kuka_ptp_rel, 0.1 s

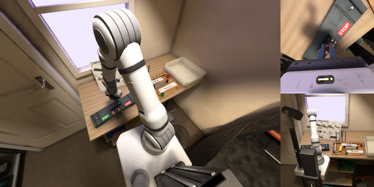R joints -21 26 128 0 26 57, 439 142 131, 0 0 -100, -59 -81 0, 13. Torso joints 554. Base. Head -23 54. Camera -9 122 776, 54 -23 -81, -39 -92 0

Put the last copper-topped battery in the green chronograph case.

PTP_REL {A1 -0.29, A2 0.57, A3 0.05, A4 0.02, A5 -0.64, A6 0.26}
GRIP(0.0)
